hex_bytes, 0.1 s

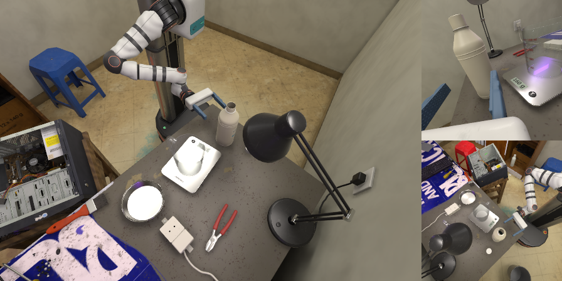R 10 650 533, 61 0 -80, -80 0 -61, 96. Camera 1515, 4 84 53, 100 -5 0

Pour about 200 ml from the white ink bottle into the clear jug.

7EE80182E800800800000
